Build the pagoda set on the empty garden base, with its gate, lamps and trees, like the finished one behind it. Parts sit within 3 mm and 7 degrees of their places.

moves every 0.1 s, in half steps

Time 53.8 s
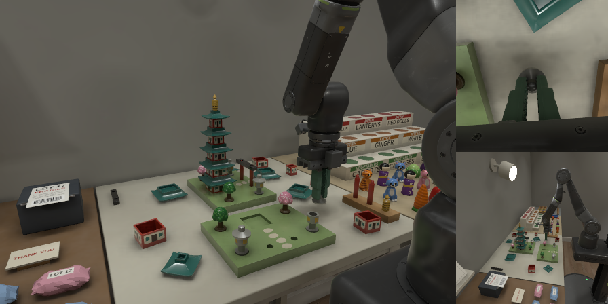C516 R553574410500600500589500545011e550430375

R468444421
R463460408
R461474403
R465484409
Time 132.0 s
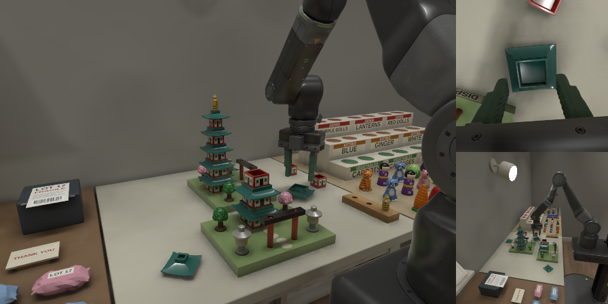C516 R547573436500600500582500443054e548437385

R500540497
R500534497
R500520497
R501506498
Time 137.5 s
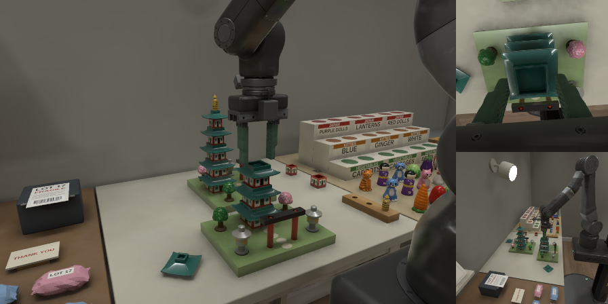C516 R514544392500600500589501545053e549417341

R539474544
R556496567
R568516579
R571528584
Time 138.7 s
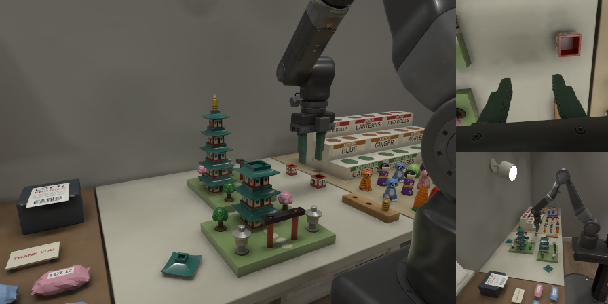C516 R554561439500600499589501545046e555432379

R558544569
R544536550
R526528531
R513514513
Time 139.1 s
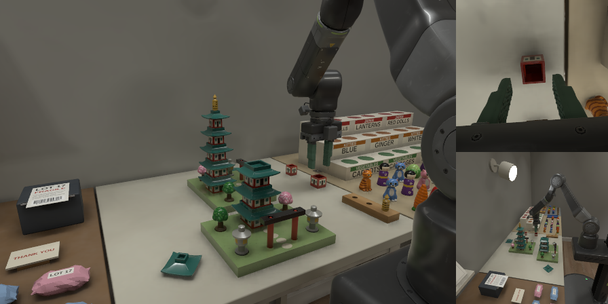C516 R564569451500600500590500545046e559440391

R503504502
hold
hold
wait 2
R498498496
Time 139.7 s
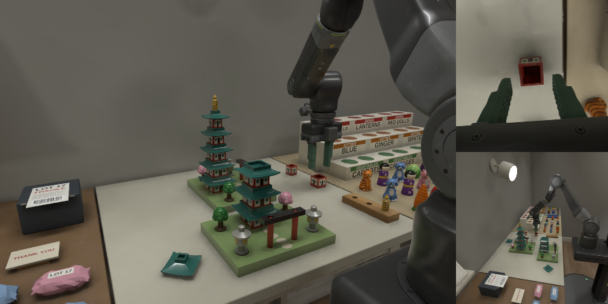C516 R564570451501600500590500545046e559440392

hold
hold
R500498497
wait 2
R500508497
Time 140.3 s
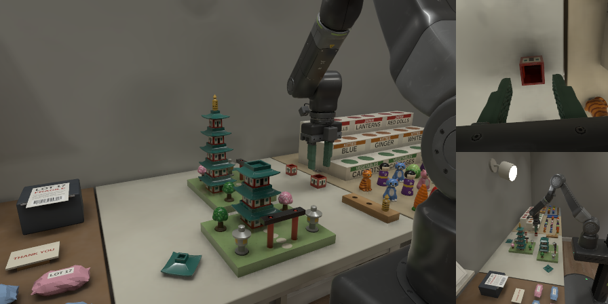C516 R564570451501600500590500545046e559440391

R500520497
R501536498499500502500
R501542498
R501538498
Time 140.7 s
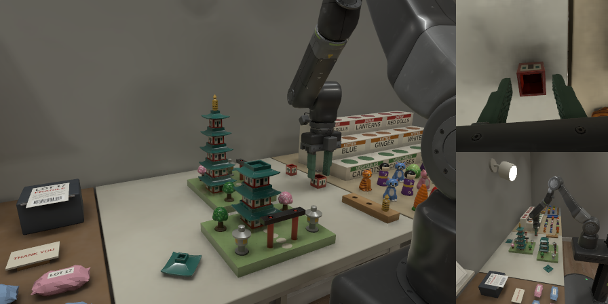C516 R564577451500600499590500544046e558444396

R500526497
R500512497
hold
R500500497
R500500497502500501493
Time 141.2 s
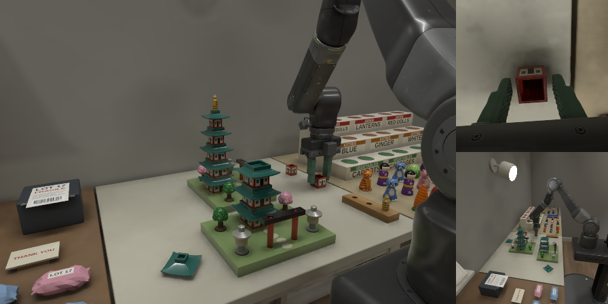C516 R564580451500600499590500545046e558446398

hold
hold
R498498499500500500493
hold
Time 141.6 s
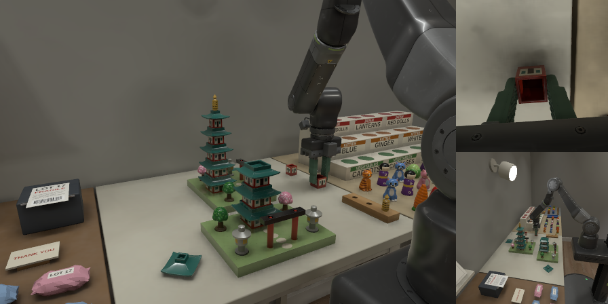C516 R564581451499600500590501544032e558446398

R500498497501500498493
R501498498
R501498498500500500493
R501498498500500500504
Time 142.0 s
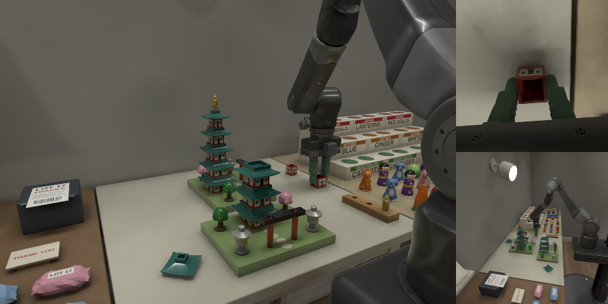C516 R564581451500600500590500544031e558446397

R500498497500500500500
hold
hold
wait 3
R495484493
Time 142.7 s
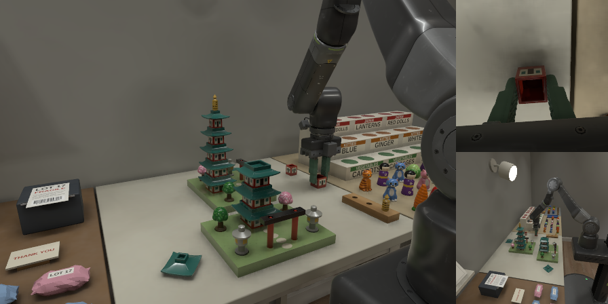C516 R564580451500600500590500544031e558446397

R488470486
R474456469
R462448452
R451442439
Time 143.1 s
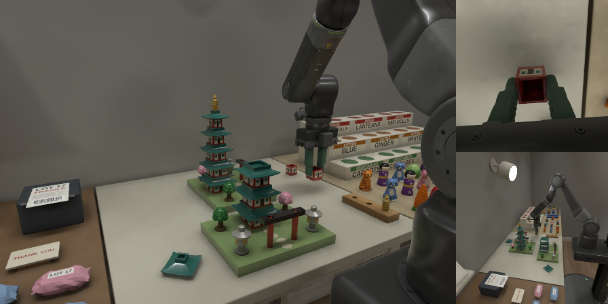C516 R558571443500600500590500544031e556439389

R445442434
R442444431
R442446431
R443448430
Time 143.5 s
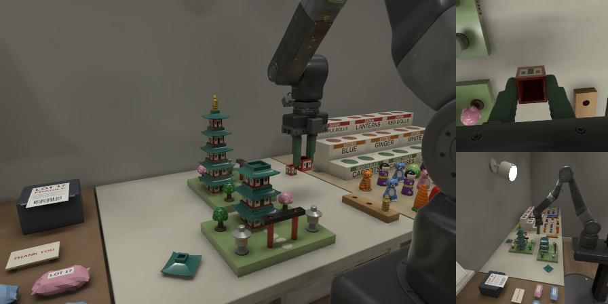C516 R546559429500600501590500544031e552429373

R442448429
R442448429
R442450429
R442452429
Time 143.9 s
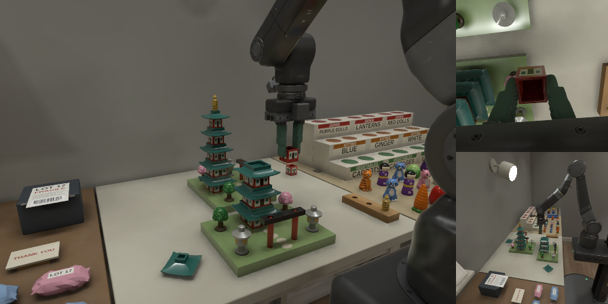C516 R535550416500600500590500544031e551421357

R440452430
R440454427
R440458427
R443470430
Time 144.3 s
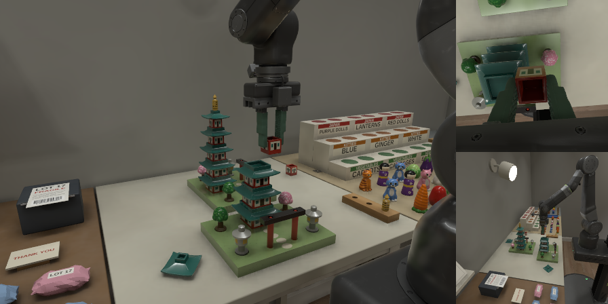C516 R520539399500600501590500544031e553417342

R449484439
R464502459
R480516477
R493514492
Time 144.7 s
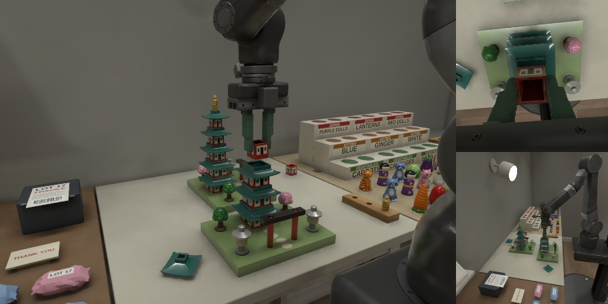C516 R513540391500600500590500544031e552416337

hold
hold
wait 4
R502500501
hold
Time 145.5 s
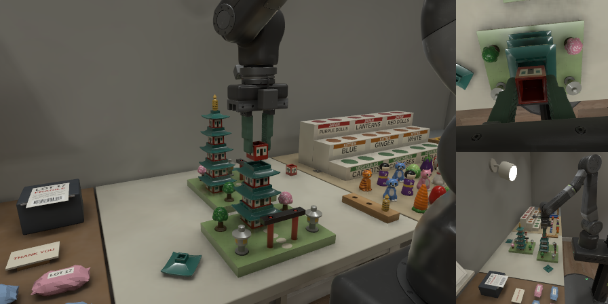C516 R513540391500600500590500544031e552416338

hold
R501500498
hold
R501504498
R501512498500498500500
R501520498
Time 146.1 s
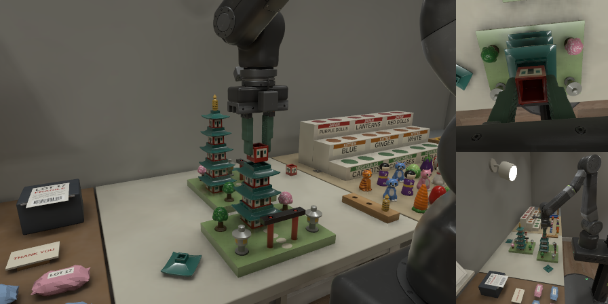C516 R513542391500600500589500545031e551416339

R500520500
R501516498500500500513
hold
R503500500
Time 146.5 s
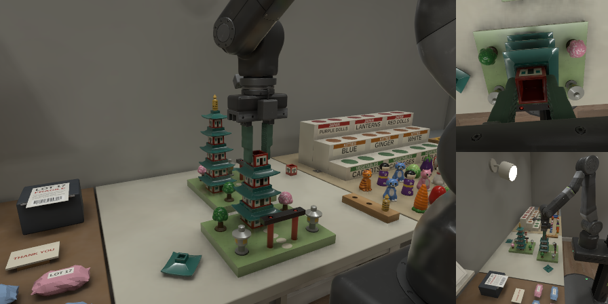C516 R513545391500600500589500545031e549417340

hold
hold
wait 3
R501484498
R502468501500500500504
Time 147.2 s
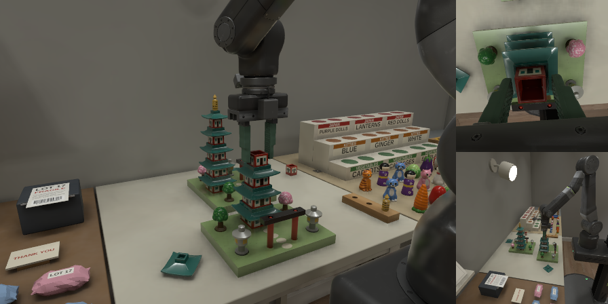C516 R514544391500600500589500545044e549417340

R503460512
R506460531
R507466559
R509472586500498500500
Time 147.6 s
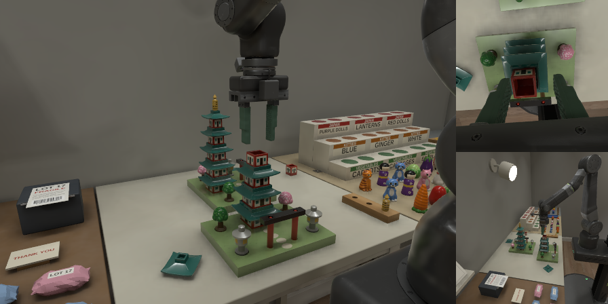C516 R514536398500600500589500545048e552416339

R506484602
R503494606500498500500
R499504608
R496510609503498500500
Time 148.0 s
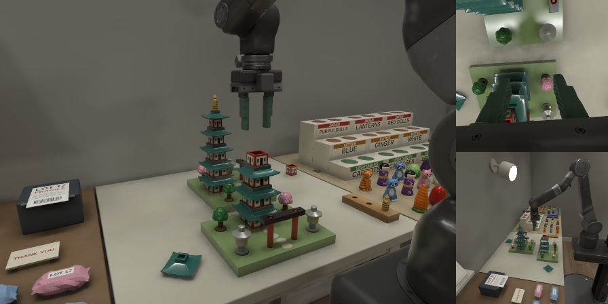C516 R515534417500600499589501547048e547421353

R490518607503496500500
R487524604
R484532602500498500500
R483536599
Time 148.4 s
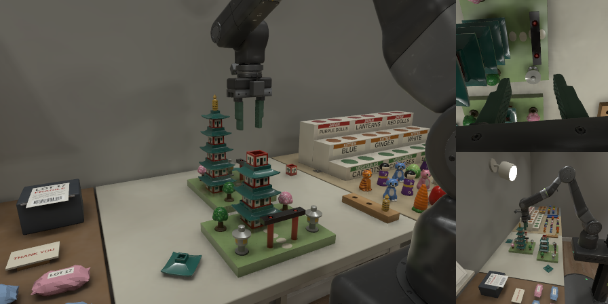C516 R512539443500600500587500549048e540431371

R479542595502498501500
R475546593502496501500
R473552589
R472556587503498500500
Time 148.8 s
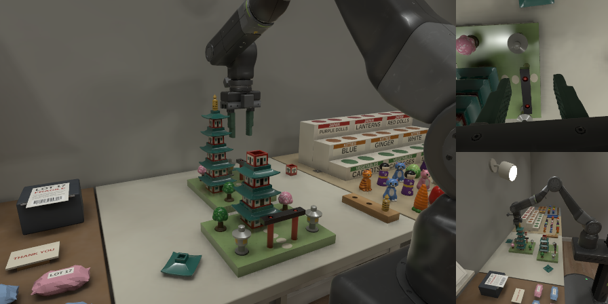C516 R507550464500600499586501550048e533445387

R468560582503498500500
R467564578502498501500
R467566571
R470562561502498501500
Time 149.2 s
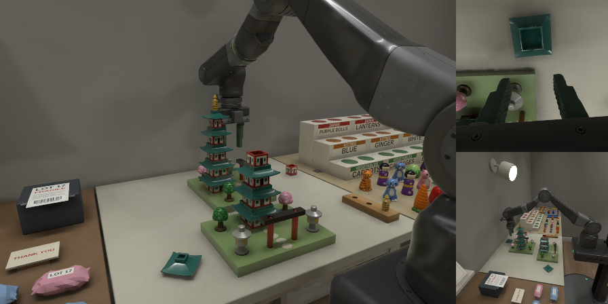C516 R501562479500600500586500551048e527465401

R477550543
R486536524
R494516511
R499504502
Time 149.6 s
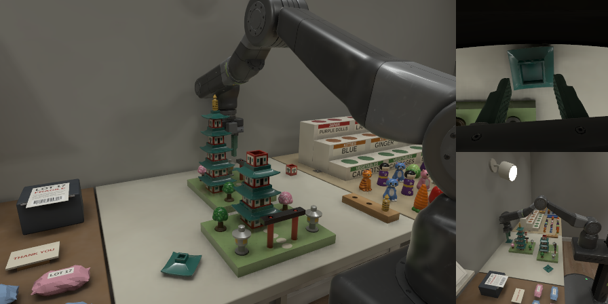C516 R496572488500600500585500552048e524477407

hold
hold
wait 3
R501496498
hold
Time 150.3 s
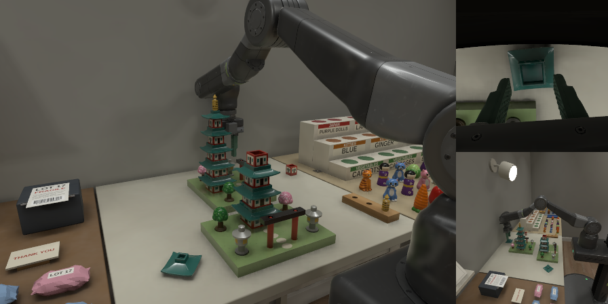C516 R496572488499600500585500552048e524477406

hold
hold
R500516497
R500532497498498499500
R502540497
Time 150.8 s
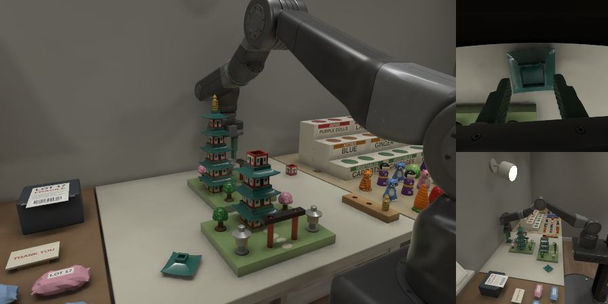C516 R496575488500600500585500552048e523479407

R501536498
R501520498
R501506498
hold
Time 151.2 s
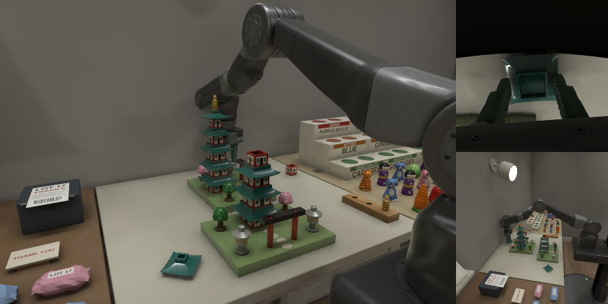C516 R496580488500600499585500553048e523482408

R501498498500500500493
hold
hold
hold
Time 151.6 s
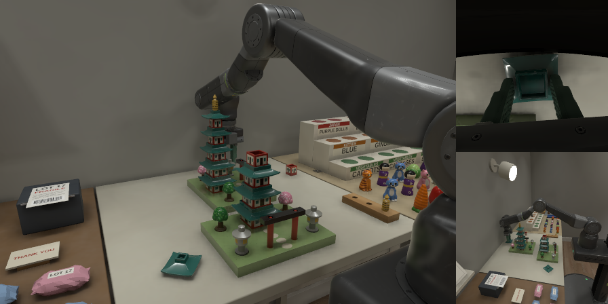C516 R496580488500600499585500553041e523482408

R501498498502500501493
hold
R501498498500500500493
hold
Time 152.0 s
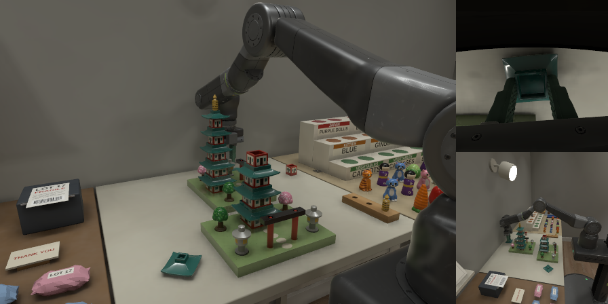C516 R496580488500600500585500553034e523481408

hold
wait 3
R500480497
R501458496
R505428491500502500500
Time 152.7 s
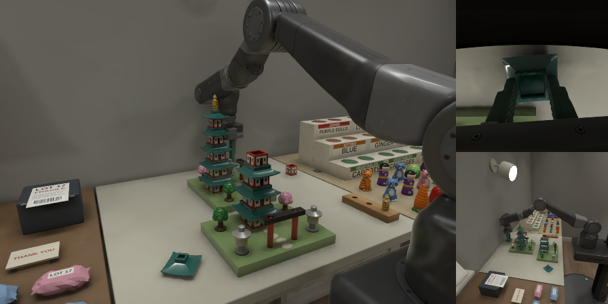C516 R497575487500600500585500553034e523479407

R510408485
R517396472500502500500
R522398459
R526404444500502500500
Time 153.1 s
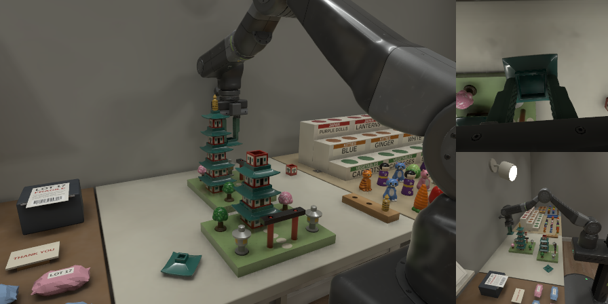C516 R500554481500600500586500551034e527463400

R530414432
R532424421500502500500
R532434411498504499500
R530446404
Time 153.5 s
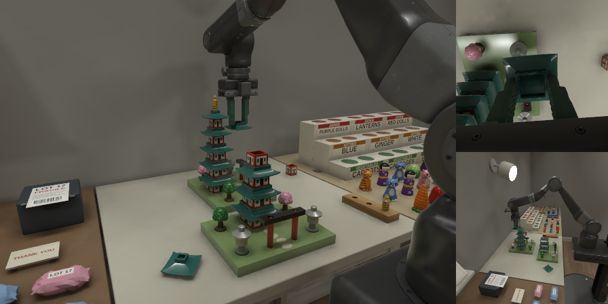C516 R507538463500600500587500549034e534443386

R529456398498502499500
R529464395500502500500
R526470393500504500500
R521478389
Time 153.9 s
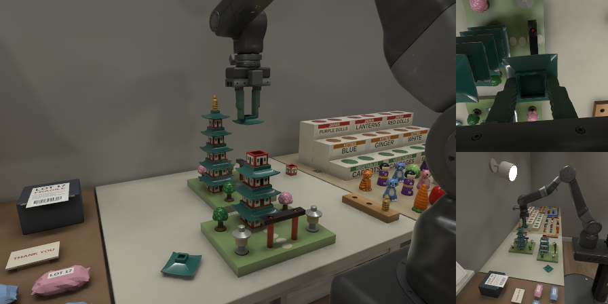C516 R512531441500600501588500548034e542429368

R517484388498502499500
R512490387
R511494386499502502500
R506498385499504502500
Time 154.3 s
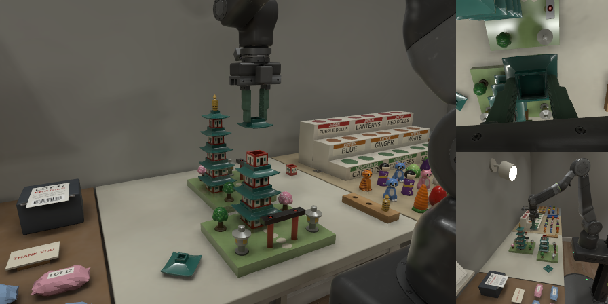C516 R515530420500600500588500547034e549420351

R502504387
R496510392498502499500
R494514401
R493516425
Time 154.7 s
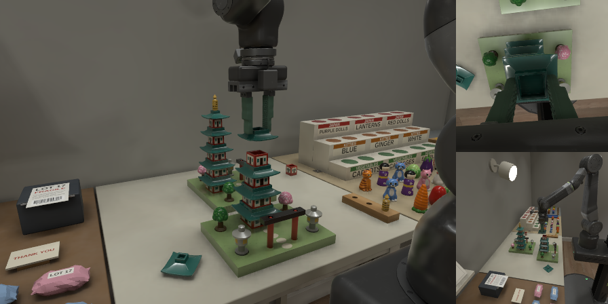C516 R514532395501600500589500545034e554415337

R494516452
R497510478
hold
hold
hold
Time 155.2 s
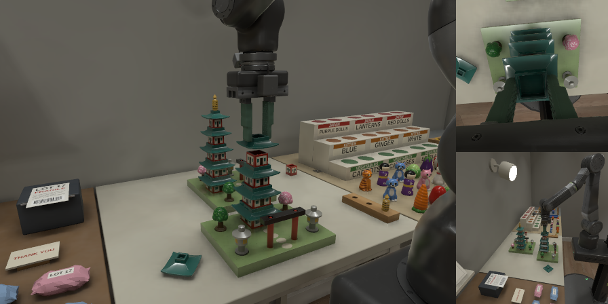C516 R513534391500600500589500545034e555415335

hold
R500500500
hold
R502500501
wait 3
R500506500
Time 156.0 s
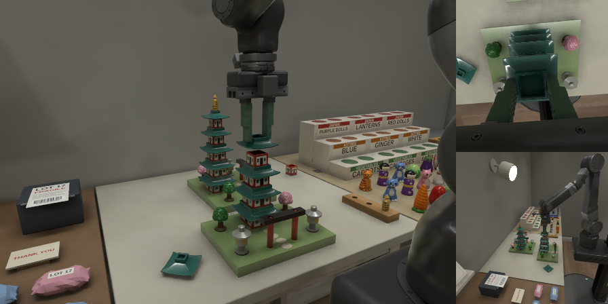C516 R513534391500600500589500545034e555415335

R500514500
R500518500
R501516498502500501513
hold
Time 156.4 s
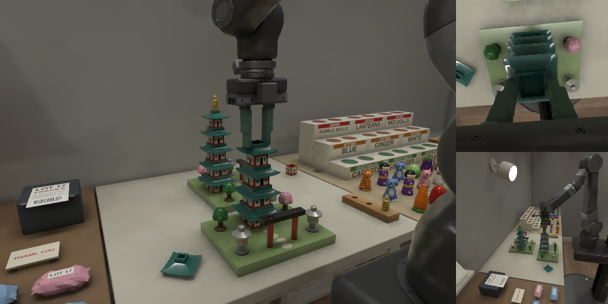C516 R513538391500600500589500545034e553416337

hold
hold
hold
hold
R500484500
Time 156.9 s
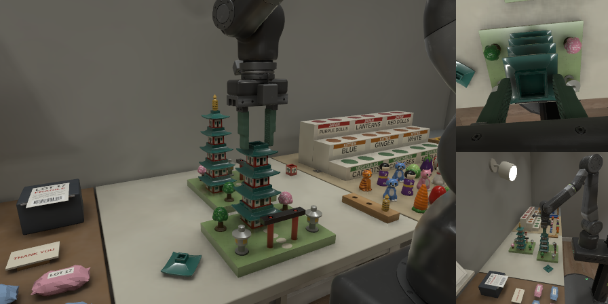C516 R513538391500600500589500545047e553416337

R502468504500500500493
R513466523
R523476546
R531498570
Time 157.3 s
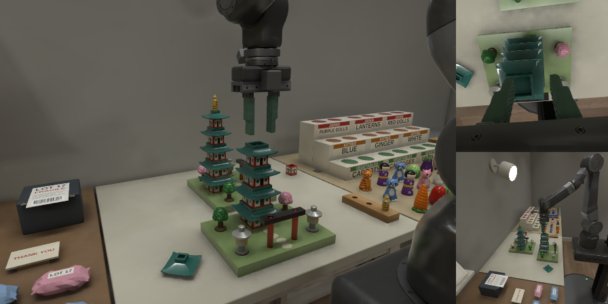C516 R516532398500600500589500545040e556415336

R538516588
R540528595
R540534595500498500500
R541538593
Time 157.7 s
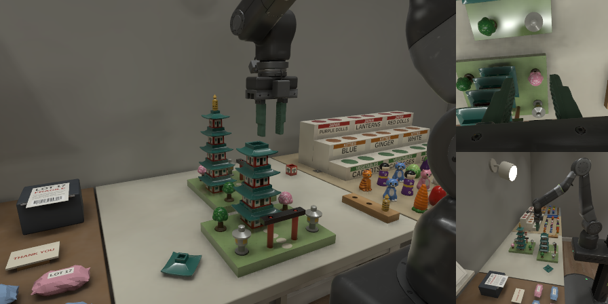C516 R524538418499600499589501546040e551419350

R542540592501498498500
R541540591
R539542589
R539544589503498500500
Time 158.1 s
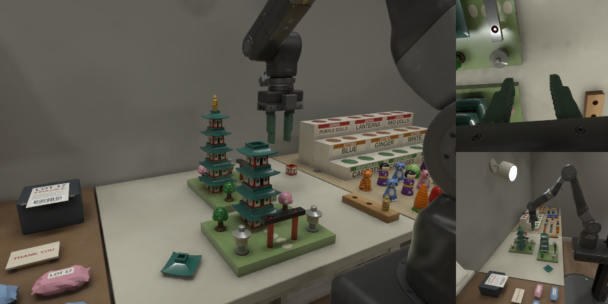C516 R533548438500600499589500547040e548427368

R539544589
R539542589500498500500
R539544589
R540546588
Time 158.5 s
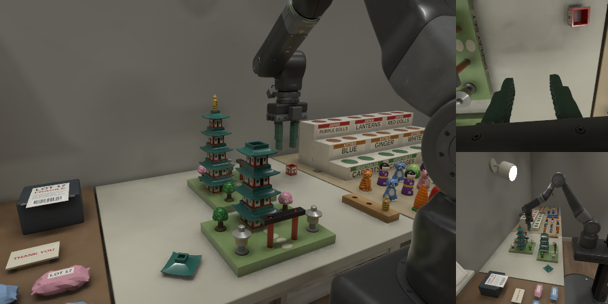C516 R541558457500600499588501548040e549437385

R539546587503498500500
R535544581
R531542573
R525536553
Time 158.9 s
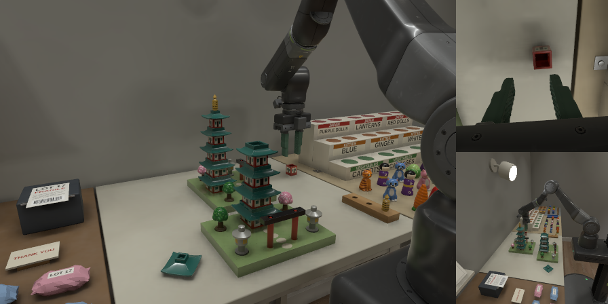C516 R549567474500600499587500549040e551450400

R515526532
R506512515
hold
hold
R500498497
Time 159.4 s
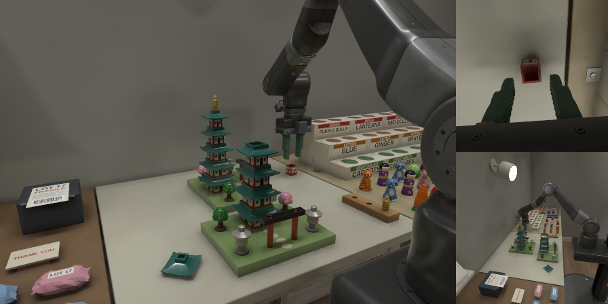C516 R550570478500600500587500549040e552455404

hold
hold
hold
R498498496
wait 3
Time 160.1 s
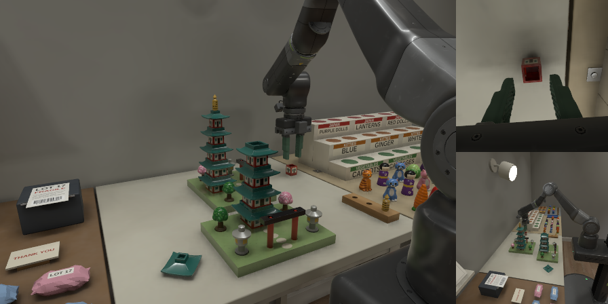C516 R550570477500600500587500549040e552455404

R501508498
R500520497
R500534497
R500540497
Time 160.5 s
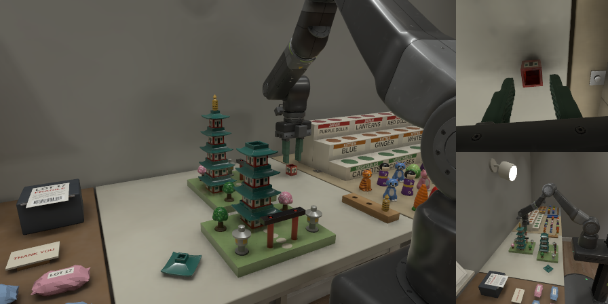C516 R550574477500600500587500549040e551457405

R501538498
R500526500
R498512499
hold
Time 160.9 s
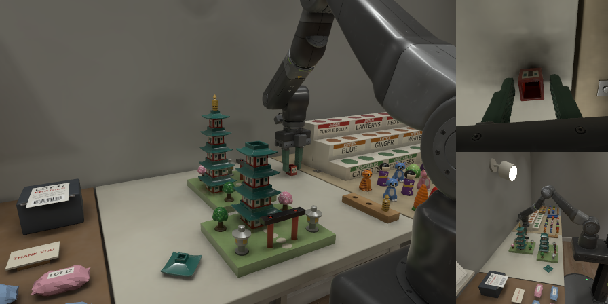C516 R550580478500600500587500549040e551461408

R500498497
R501498498500500500493
hold
R500498497
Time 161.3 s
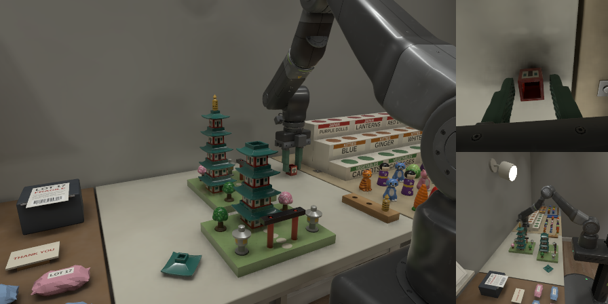C516 R550581478500600500587500549040e551461408

hold
hold
R500498497500500500493
hold
